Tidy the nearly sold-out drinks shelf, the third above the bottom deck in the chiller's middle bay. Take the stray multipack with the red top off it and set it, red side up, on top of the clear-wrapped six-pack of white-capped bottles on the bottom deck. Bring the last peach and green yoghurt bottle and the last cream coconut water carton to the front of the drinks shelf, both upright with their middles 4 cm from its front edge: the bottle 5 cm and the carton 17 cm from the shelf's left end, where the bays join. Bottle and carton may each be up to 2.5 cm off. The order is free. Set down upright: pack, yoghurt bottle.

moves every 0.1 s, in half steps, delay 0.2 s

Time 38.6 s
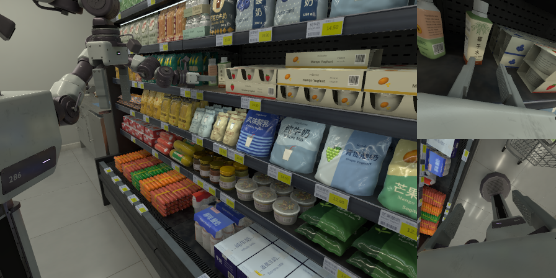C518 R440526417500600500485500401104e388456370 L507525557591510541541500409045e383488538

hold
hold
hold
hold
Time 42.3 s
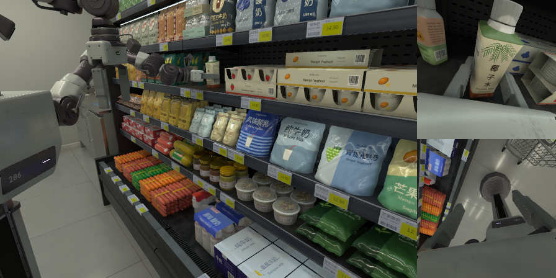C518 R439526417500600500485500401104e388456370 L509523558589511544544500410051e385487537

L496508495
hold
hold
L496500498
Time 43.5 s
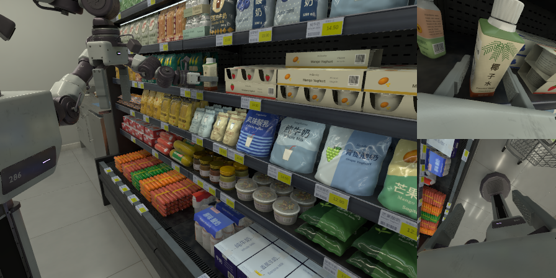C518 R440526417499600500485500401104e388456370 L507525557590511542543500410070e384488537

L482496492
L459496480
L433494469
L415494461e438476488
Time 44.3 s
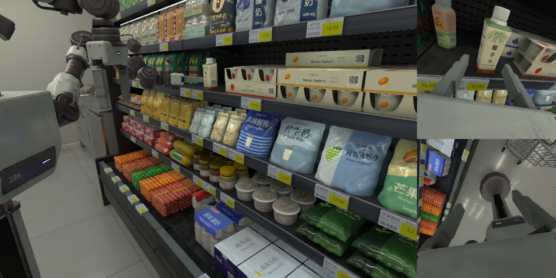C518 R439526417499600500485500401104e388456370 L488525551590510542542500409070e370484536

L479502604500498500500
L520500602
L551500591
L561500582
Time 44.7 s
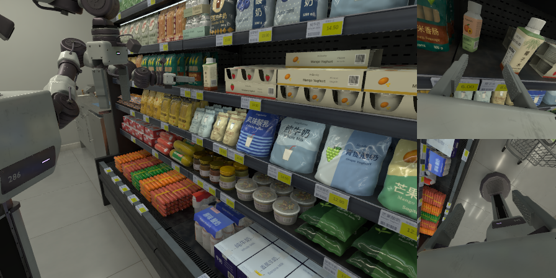C518 R439526418500600500485500401104e388456370 L480525570590510543543500410073e356490538

L554498570
L539496554
L519496531
L506494510
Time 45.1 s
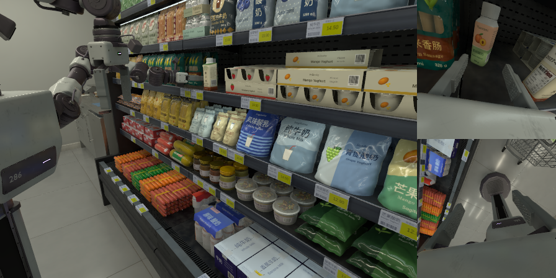C518 R440526417499600500485500401104e388456370 L494526588590511543543500410073e369498545

L499494498
hold
hold
hold
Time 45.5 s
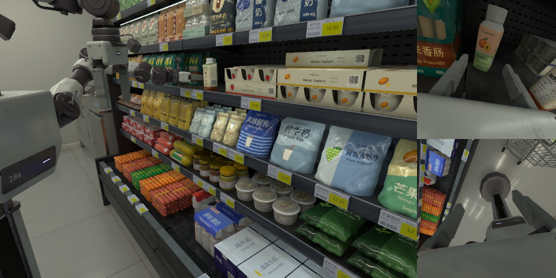C518 R439526417500600500485500401104e388456370 L495526589590511543543500410073e370499545

hold
L499498498
hold
hold
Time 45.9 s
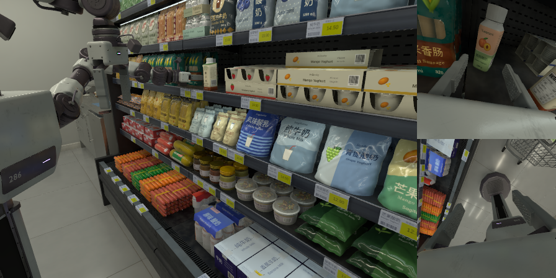C518 R440526417499600500485500401104e388456370 L495526590590511543543500410073e370499545

hold
L514498507
L532496515
L541498520
L541498520
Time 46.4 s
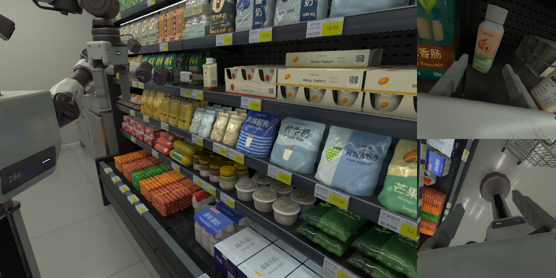C518 R439526417500600500485500401104e388456370 L497526591590511543543500410073e371500546

L541498520
L540494518
L532494515
L522494510502500499470
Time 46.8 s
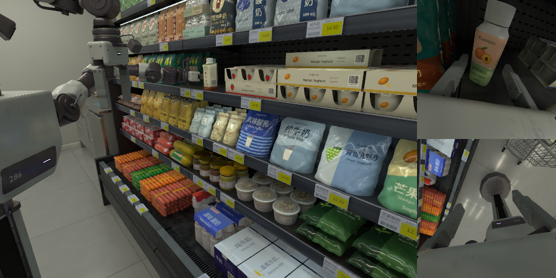C518 R440526417500600500485500401104e388456370 L507526595590511543543500410073e380506548

L511496506
L503496503
L499498498
hold
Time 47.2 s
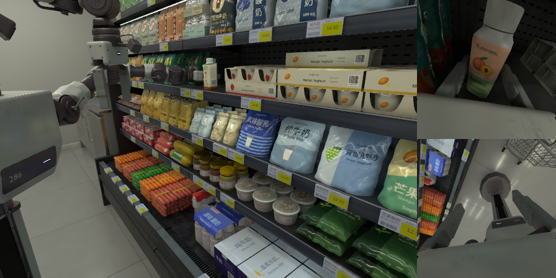C518 R440526417500600500485500401104e388456370 L512526598590510543543501410056e387510548

hold
hold
hold
L497498497498500501494
L492494494
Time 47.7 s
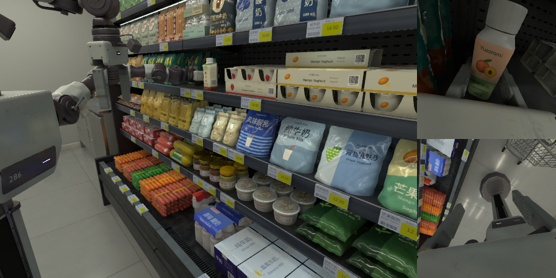C518 R440526417500600500485500401104e388456370 L512526598590510543543500410049e387510548

L482486486
L465482472e469474495
L442482455e448462492
L426488443e433458490
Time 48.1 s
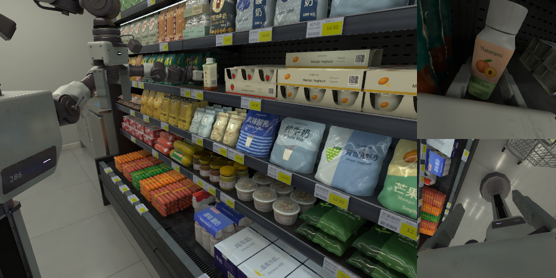C518 R440526417499600500485500401104e388456370 L509525596590511543543500410049e383507547

L419492441e430460487
L428496449e439468485
L445500458e456478486
L465506472e475490493
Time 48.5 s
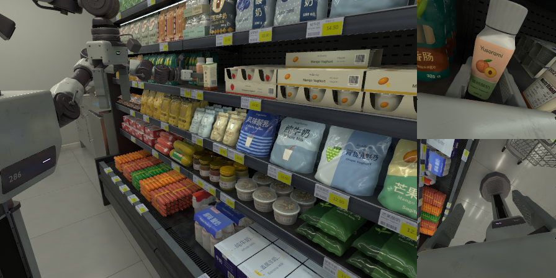C518 R439526417500600500485500401104e388456370 L496524586590511543543500410049e372499545

L484510485
L495510494
hold
L496500495
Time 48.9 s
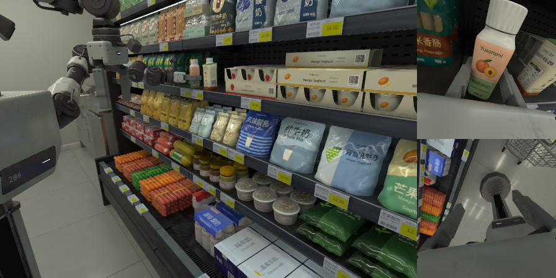C518 R440526417499600500485500401104e388456370 L490526581590511543543500410049e364496543

hold
hold
L497500497500500500521
hold
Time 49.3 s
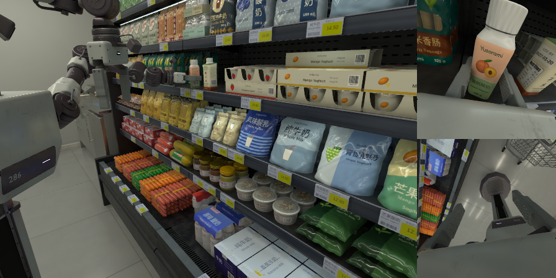C518 R440526417499600500485500401104e388456370 L489526581590510543543500410049e364497544

hold
hold
hold
hold
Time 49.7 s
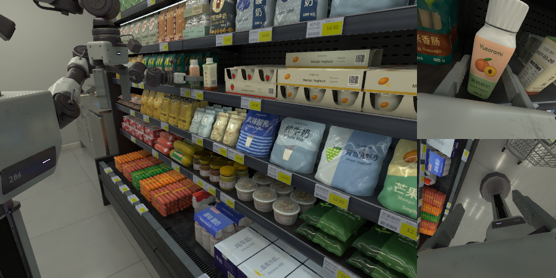C518 R440526417499600500485500401104e388456370 L490526581590510543543500410070e364497544

L493498498
L474498488
L452496476
L429492464500502500500
L413494459500506500500
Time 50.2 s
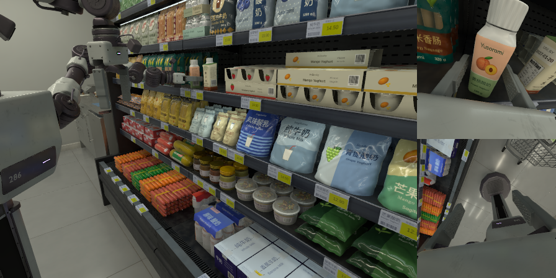C518 R440526417499600500485500401104e388456370 L487526580590511543543500410070e360495542

L411496466500516500500
L421498476500526500500
L433500487500534500500
L442502495500536500500
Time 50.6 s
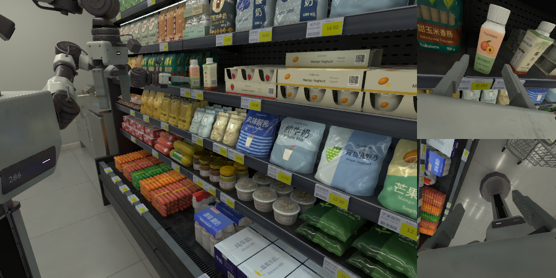C518 R439526417499600500485500401104e388456370 L470525573593510536537500407070e343494537

L454502496500532500500
L462500493500526500500
L478498493
hold
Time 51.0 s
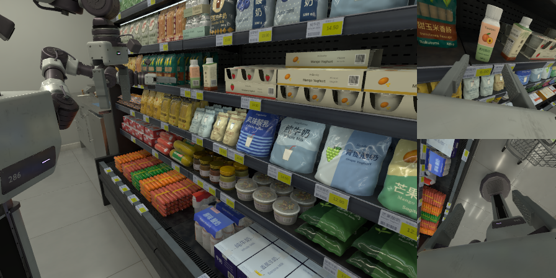C518 R440526417499600500485500401104e388456370 L460526572598510516516499401070e334498536

hold
hold
hold
hold
